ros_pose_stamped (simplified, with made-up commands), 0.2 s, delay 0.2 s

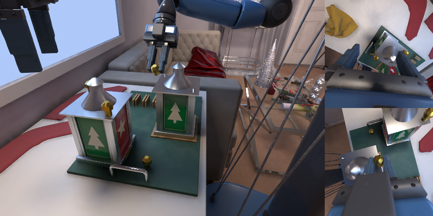R 429 -130 1000, 21 56 -80, 94 -33 1, 25. L 630 72 1097, 3 -2 -100, 18 -98 3, 94. Base. Camera 439 402 1179, -5 -86 -51, -100 6 0
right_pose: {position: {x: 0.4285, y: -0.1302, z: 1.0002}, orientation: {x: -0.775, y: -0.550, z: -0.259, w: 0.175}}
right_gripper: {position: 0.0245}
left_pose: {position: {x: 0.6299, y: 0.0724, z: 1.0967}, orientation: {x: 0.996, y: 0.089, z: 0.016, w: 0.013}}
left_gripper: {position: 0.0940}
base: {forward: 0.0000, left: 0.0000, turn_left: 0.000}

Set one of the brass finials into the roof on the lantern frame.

right_pose: {position: {x: 0.4102, y: -0.1664, z: 1.0036}, orientation: {x: -0.735, y: -0.506, z: -0.374, w: 0.253}}
right_gripper: {position: 0.0148}
left_pose: {position: {x: 0.6301, y: 0.0728, z: 1.0965}, orientation: {x: 0.996, y: 0.089, z: 0.016, w: 0.013}}
base: {forward: 0.0000, left: 0.0001, turn_left: 0.000}
